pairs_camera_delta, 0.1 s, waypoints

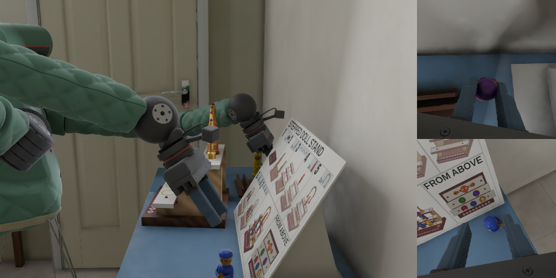R 16 138 757, 55 84 5, -24 22 -95, 44. L 212 82 1218, 55 84 6, -24 22 -94, 25. Camera 468, -1 -98 -22

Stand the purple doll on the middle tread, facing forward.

R: position x=+0 y=-1 z=+0 | L: position x=-31 y=-57 z=+40 rotation rx=+0.1 ry=+7.2 rz=+1.7 grip=-6
